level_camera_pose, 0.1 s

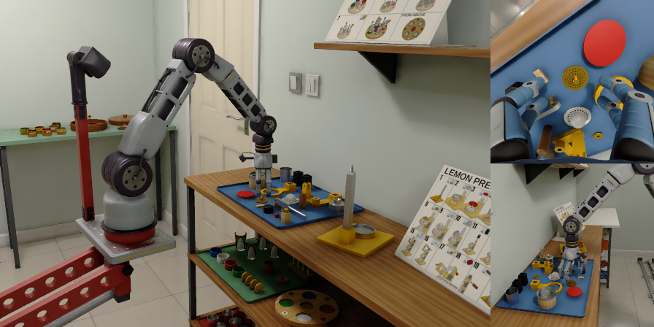R 75 572 1735, 3 100 5, 0 -5 100, 81, tips 19 -49 146, 18 49 147, -18 49 147, -18 -49 147. Base. Camera 1449, 0 26 96, 100 -1 0
R519643684503600505500495600081t500500500i500500500m500500500r500500500 B500500500

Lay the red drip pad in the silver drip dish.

R508646693501600502500498600081
